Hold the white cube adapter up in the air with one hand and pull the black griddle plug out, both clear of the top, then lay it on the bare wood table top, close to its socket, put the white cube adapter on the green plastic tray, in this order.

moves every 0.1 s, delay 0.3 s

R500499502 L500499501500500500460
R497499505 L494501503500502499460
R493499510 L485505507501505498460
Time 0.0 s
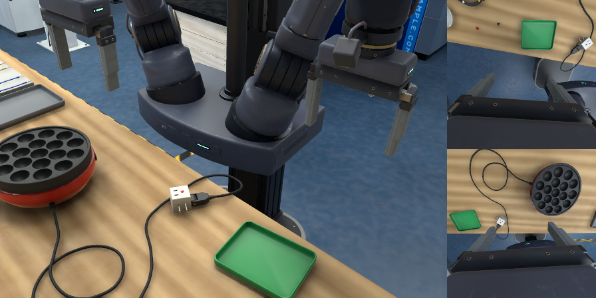C535 R450571403500600500422500563110e447525481 L548580375500600500422500563110e561514452

R488499517 L473509511501507498500
R484499523 L463514514502509497460
R481499526 L458517516502511497469
R481500527 L457518515502511497500
R481499527 L457520515502511496500
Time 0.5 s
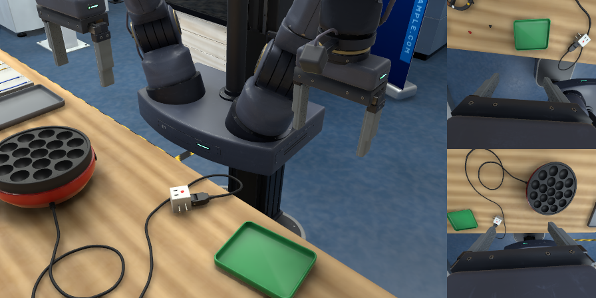C535 R446571408500600500422500563110e445523485 L539583378503600502427501569086e561514452

R481499527 L458521515502510496500
R481499526 L458521515502510497500
R482499526 L458522515503511497500
R486499520 L459522515503511497500
R491500514 L459523514502511497500
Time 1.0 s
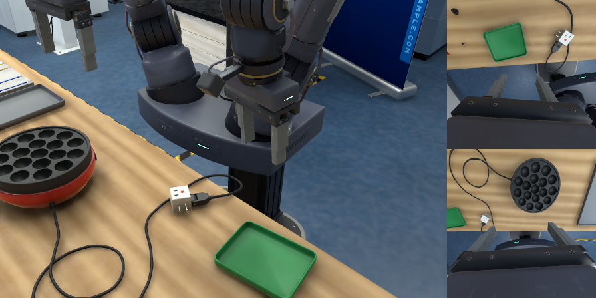C535 R436571422500600500422500562110e439517499 L516594386511599504442503582062e558515444

R495500508 L460523514502510497500
L461525515502510497500
L463526514502511497500
L466525513502511497500
L473522512502509497500
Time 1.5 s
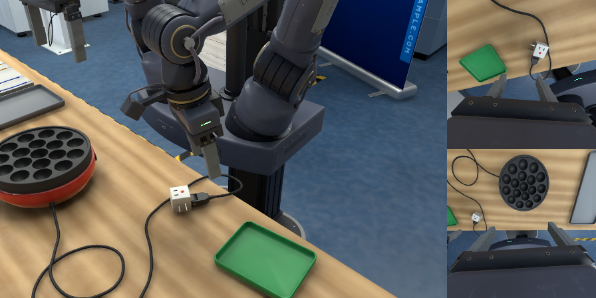C535 R430571430500600500422500563110e437515508 L492609394519598506462502593062e544519425

L483515508501507498500
L492508505501505499500
L497503502
L500500501
hold
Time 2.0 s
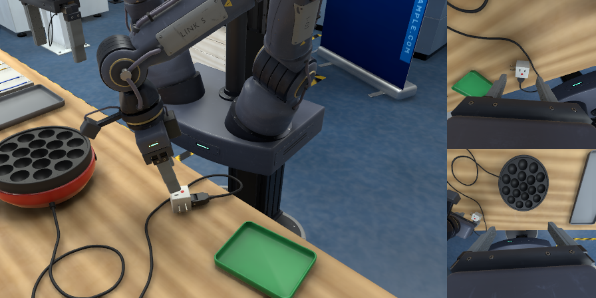C535 R430571430500600500422500563110e437515508 L480618399525597506476500597062e532524418

hold
R500499501
hold
R500498502 L501499501
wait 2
L500500501
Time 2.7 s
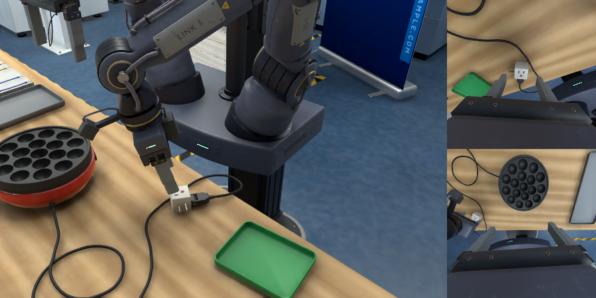C535 R430571430500600500422500563110e437515508 L480619399525597506477500597062e531525417

L502506501
L504513502
L505519502
L506522502
L505518502
L503510502
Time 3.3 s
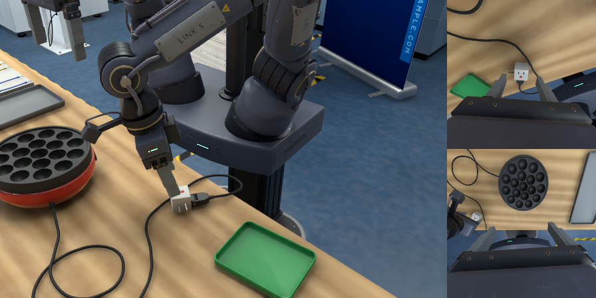C535 R430571430500600500422500563110e437515508 L481623399525597506477500597062e530526416

L501504501
L501501501
hold
L500499501500499500460
L500499501500500500460
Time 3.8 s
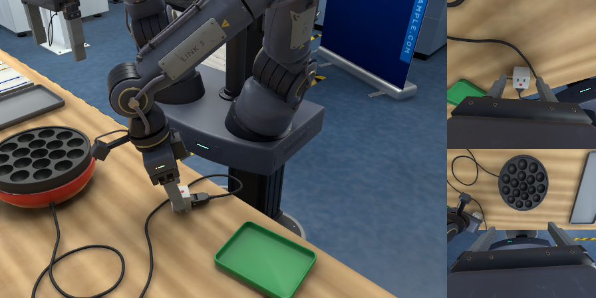C535 R430571430500600500422500563110e437515508 L482630400525597506477500597062e529527414

L500500501500500500460
hold
L500500500500500500460
L501499500500500500460
L501499501500500500490
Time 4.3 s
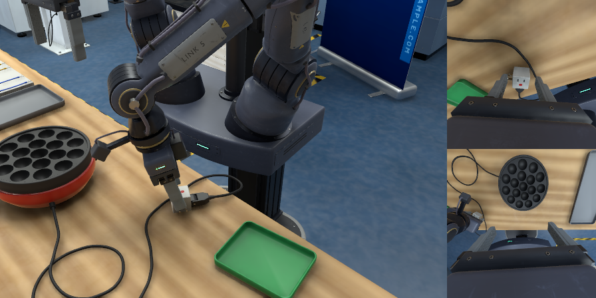C535 R430571430500600500422500563110e437515508 L483630400525597506477500597051e529527414

L500499501499500500490
L500499501499500500490
hold
hold
hold
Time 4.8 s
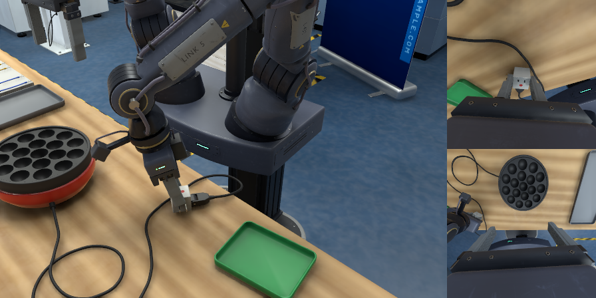C535 R430571430500600500422500563110e437515508 L483630400525597506477501597034e529527414

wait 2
R508503498498498501460 L500495501
R516508493496496502460 L501490500500499500500
R526511490494494502460 L502486499500495500500
R533514488493493503500 L502484497500490500500
R537515488493493503460 L503483495500485500500
R539516489493493503460 L504484493500482500500
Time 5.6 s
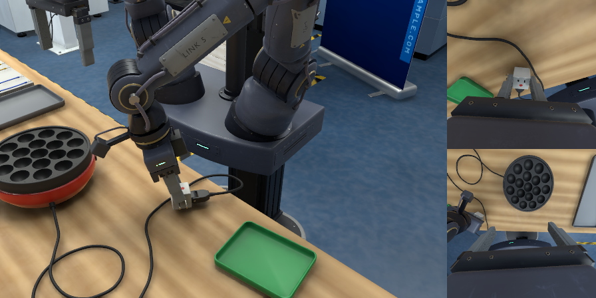C535 R437574427498600495419501558104e438514508 L483626399525597506474500596034e530526416

R538515490492493503472 L504486492500481500500
R538515490492492503500 L505487491500481500500
R538514490493492503500 L506488490500481500500
R537514490493493503500 L506489489500481500500
R538515488492493503500 L505490489500481500500
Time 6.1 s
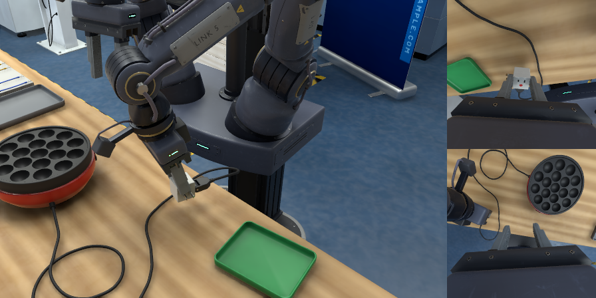C535 R455582421494598483412503548048e442514508 L484619396522597513447500585034e533524417

R538516487492493502500 L505490489500481500500
R536516486493493502500 L505490489500481500500
R534516483493492503500 L506490488500481499500
R533516479493492503500 L506490488500481499500
R530517476492493503500 L505490489499481500500
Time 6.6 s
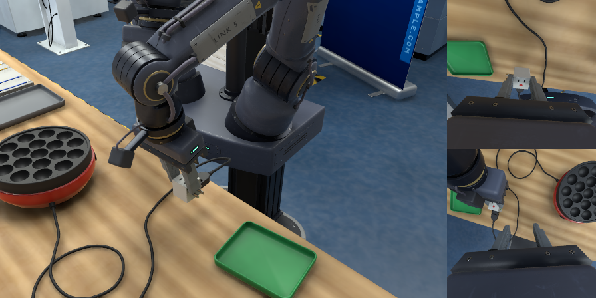C535 R475590414492595469406503535048e450514503 L487614389516597520421500561034e536524418

R523516474492493503500 L504490490499481500500
R519514473493493503500 L504489491500482500500
R512511478494494502500 L503492494500485500500
R506507485495495501500 L502494496500488500500
R502502494 L500497499500493500500
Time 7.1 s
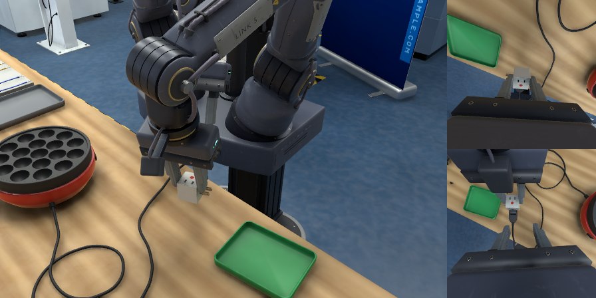C535 R491600399491589455402501520048e462519490 L490608382508597525404501527034e538523419

hold
R500499501499500500500
R499499502 L500499502
R499499502
hold
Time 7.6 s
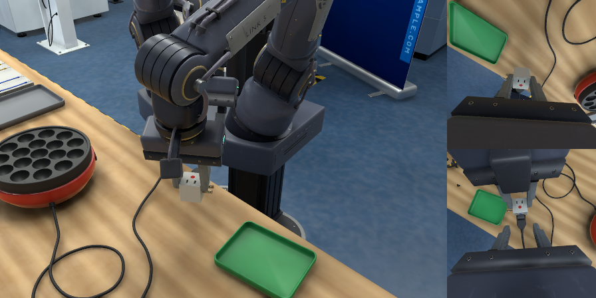C535 R493602395492587451401500516048e464520487 L491607381504597526401501515034e539523419

hold
hold
L499499502
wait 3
R499510495
R498520490499500500500
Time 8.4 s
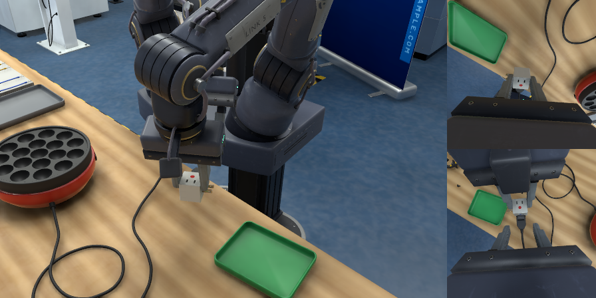C535 R493602395492587450401500516048e464520488 L491607381505597526401501516034e539523419

R498521489
R499514493
R499507497
hold
R500499501
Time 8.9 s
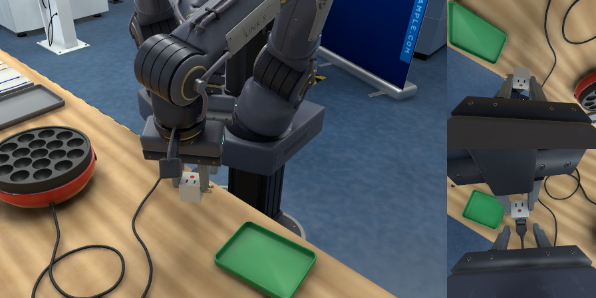C535 R492610391492586450401500516048e465523483 L491607381505597526401501516034e539523419

R500499501500500500460
R500500501500500500460
R500500501500500500460
hold
R500499501500500500466
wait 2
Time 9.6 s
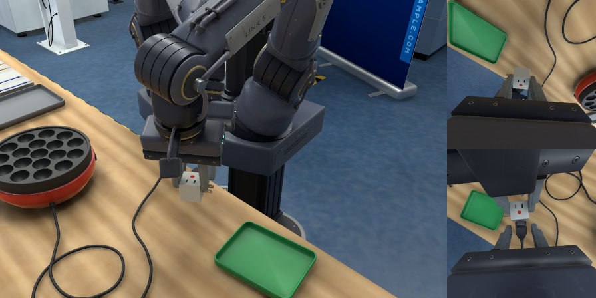C535 R492611390492586450401500516026e466524482 L491607381505597526401501516034e539523419

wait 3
R500500504
R500501507
R501503511
R502503514
R503503517
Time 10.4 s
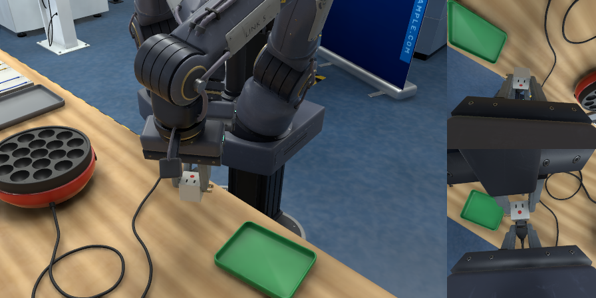C535 R492611390492586450401501516022e466524482 L491607381505596526401500515034e539523419

R503503520
R502501518
R501499512
R501500507
hold
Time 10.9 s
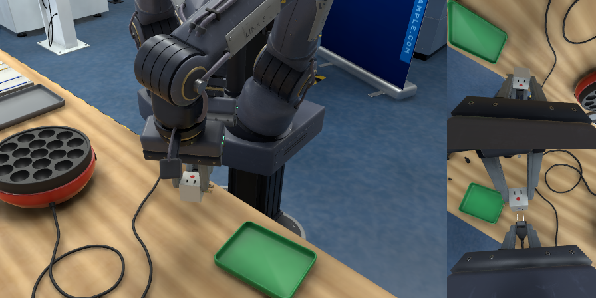C535 R493612397492586450401500516022e467521485 L491607381505597526401500516034e539523419

hold
hold
R497505500 L508501498e506502497
R492512498 L518505493
R487520496 L530509487
R482524494 L537511483
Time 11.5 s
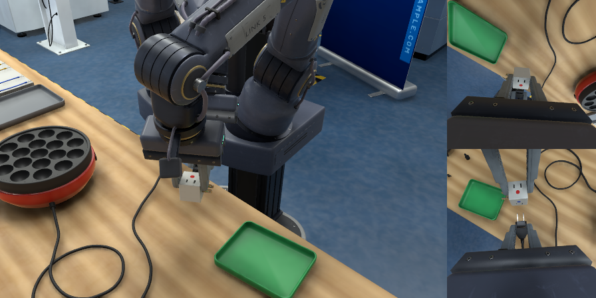C535 R494613399492586450401500516022e467521487 L491607381505597526401501516034e540523419

R480528493 L540511482
R482527494501499500500 L537510484
R486526496 L528508488500500500500
R492522498 L517505493
R496515500 L508502498
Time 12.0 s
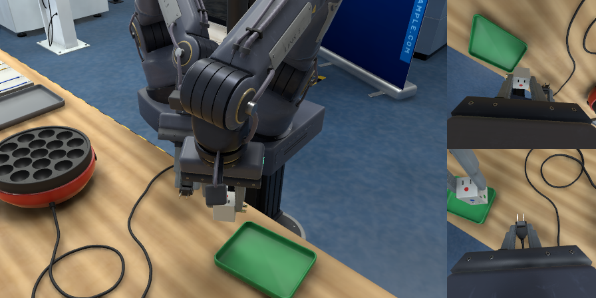C535 R485625395492587450401500516022e466525479 L508613372504597526401500516034e545524418

R499509501500500500522
R500504501
hold
hold
hold
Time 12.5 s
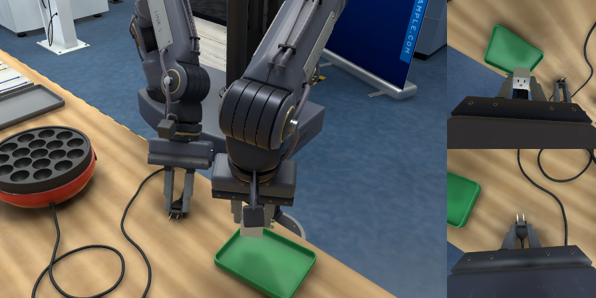C535 R482634394493587451401500515022e468528476 L515615369504596526401500516034e546525417

hold
hold
hold
R500491503 L503503500
R500481506 L506509498
R501472512 L508517498
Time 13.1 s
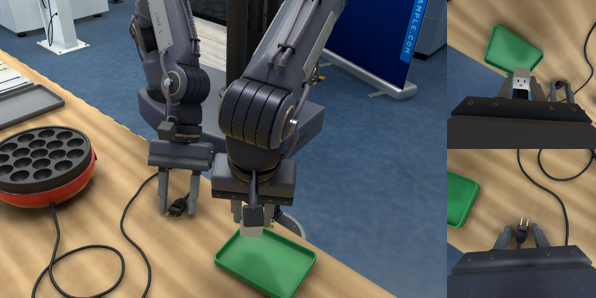C535 R482635394493587451401500515044e468528475 L515615369504596526401500516034e546525417

R503467517 L507522498
R504464523 L505523499
R504467526 L502518499500499500500
R504470526 L500512500
R503473523 L500507501500500500524
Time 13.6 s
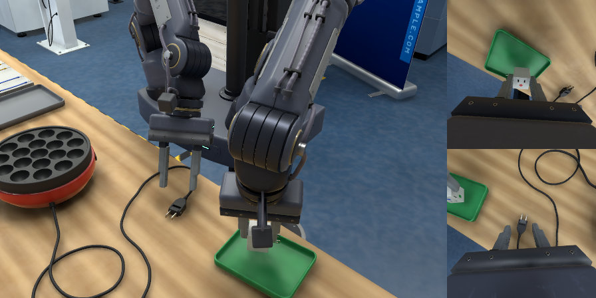C535 R483620401493587451401500515044e463520486 L518624368504596526401500516034e546528413

R502479518 L500504502
R502486512
R501493506
hold
L500499501
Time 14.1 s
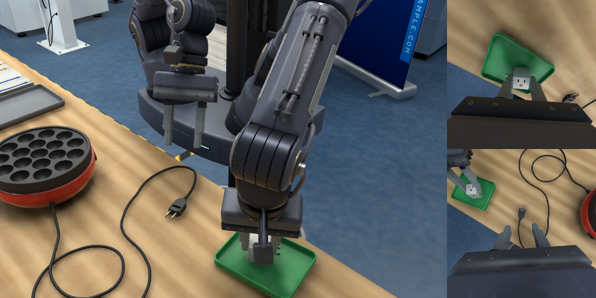C535 R485608411493587451401500515044e460515498 L518629368504596527401500515034e545529411

hold
hold
L500499501
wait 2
L500489501
L500477502
L500465505
L501457507
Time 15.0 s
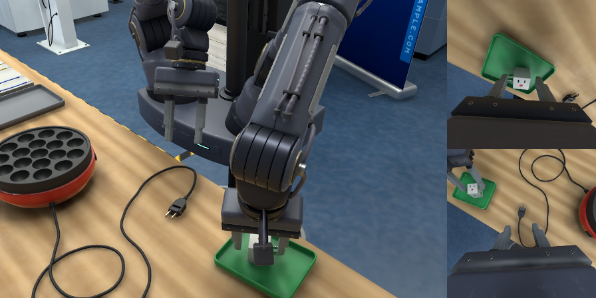C535 R485607412493587451401500515044e459514499 L518628368504596527401500515058e545529412

L501455510
L502459512
L501469510
L501479506
L500490503
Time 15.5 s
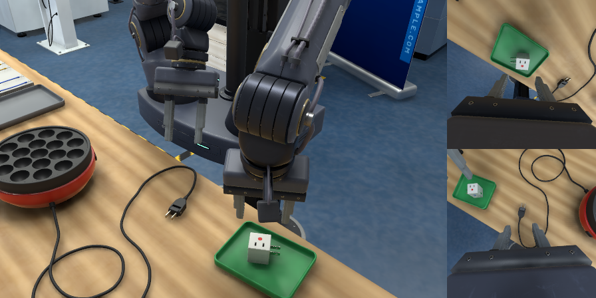C535 R485607412493587451401500515044e459514499 L519609371504596526401500515058e549522422

hold
hold
hold
hold
hold
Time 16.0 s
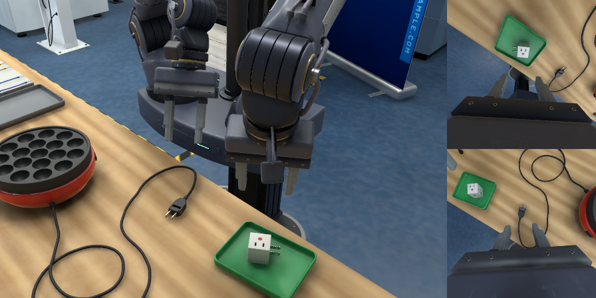C535 R485607412493587451401500515044e459514499 L519601373504596527401500515058e550521424

hold
hold
hold
hold
hold
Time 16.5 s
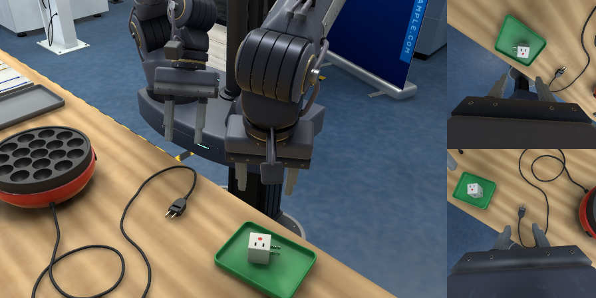C535 R485607412493587451401500515044e459514499 L519601373504596527401500515058e550521424

hold
hold
hold
hold
hold
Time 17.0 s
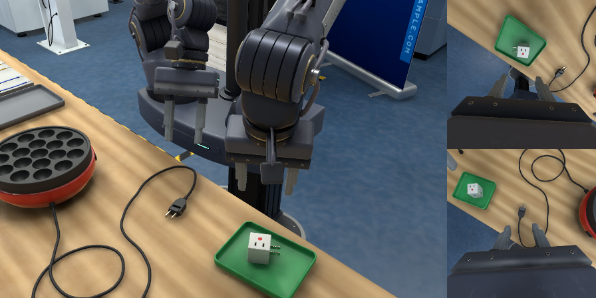C535 R485607412493587451401500515044e459514499 L519601373504596527401500515058e550521424

done
